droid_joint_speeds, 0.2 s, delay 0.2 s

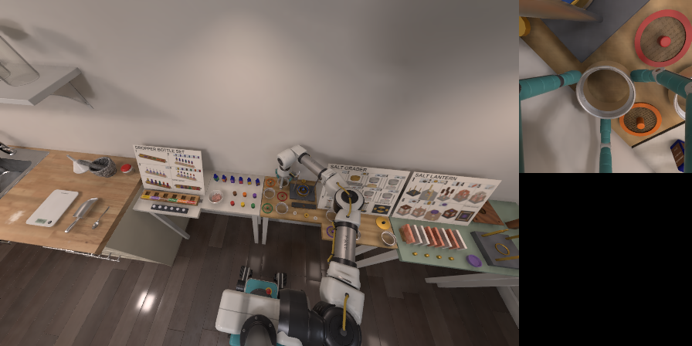R joints 95 17 -106 58 -87 75 111, 698 -51 894, 13 -5 -99, -34 93 -10, 71, tips 0 -41 199, 36 21 199, -36 21 199. Torso joints 359. Base. Camera 80 6 1873, 56 9 -82, 16 -99 0

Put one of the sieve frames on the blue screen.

[0.17, 0.14, -0.01, 0.57, -0.04, 0.12, -0.25, 0.68, 0.000, 0.000, 0.000, 0.000, 0.000, 0.000, 0.000, 0.000, 0.000, 0.007, 0.000, 0.000, 0.00]
